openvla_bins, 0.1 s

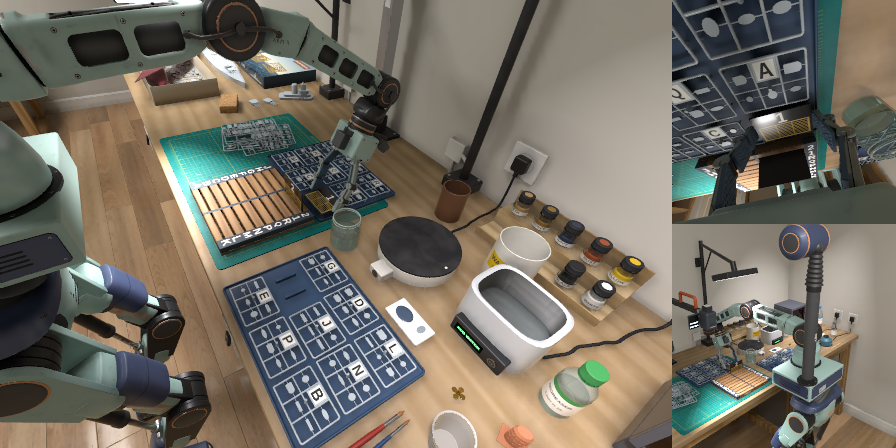R -23 -75 851, -43 80 41, 54 60 -59, 93. Base. Camera 1338, 6 -73 -68

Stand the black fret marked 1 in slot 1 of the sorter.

128 126 126 128 128 128 153 128 128 128
